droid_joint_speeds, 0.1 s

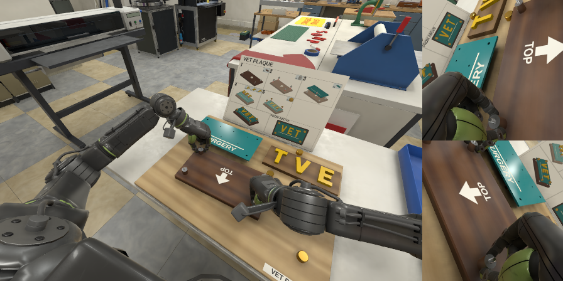R joints 71 27 -89 130 37 -83 72, 359 10 50, 1 0 -100, 86 51 1, 4, tips 15 33 124, 15 60 125, 7 45 63, -10 43 56, -22 42 51. L joints 38 49 -28 99 79 -78 -31, 484 247 51, 0 0 -100, -52 86 1, 6, tips 15 -33 125, 15 -62 126, 6 -44 75, -10 -40 66, -21 -39 59. Torso joints 409. Base. Camera 98 34 531, 65 29 -70, 40 -92 0

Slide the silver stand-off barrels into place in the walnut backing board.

[0.00, 0.00, 0.00, 0.00, 0.00, 0.00, 0.00, 1.00, 0.000, 0.000, 0.000, 0.000, 0.000, 0.000, 0.000, 0.000, 0.000, 0.000, 0.000, 0.000, 0.000, 0.000, 0.000, 0.00, 0.00, 0.00, 0.00, 0.00, 0.00, 0.00, 1.00, 0.009, -0.095, -0.027, 0.019, 0.084, -0.027, 0.000, 0.000, -0.021, 0.001, 0.003, -0.019, -0.003, -0.010, -0.010, 0.000, 0.000, 0.000, 0.00]
